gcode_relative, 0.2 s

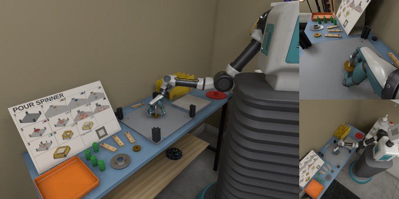R 546 -77 20, -19 46 -86, 92 39 0, 32, tips 16 14 108, 16 79 108, 7 43 70, -10 41 60, -22 40 55. Base. Camera 305 786 573, 27 -86 -44, -96 -28 -5

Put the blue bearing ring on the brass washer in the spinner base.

G91 G1 X-0.6 Y0.4 Z10.7 A0.0 B0.0 C0.0 S31.3
M100 (index) -0.2 -1.1 0.3
M100 (middle) -1.0 0.8 1.5
M100 (ring) 0.1 0.8 4.1
M100 (little) 0.2 -0.8 2.1
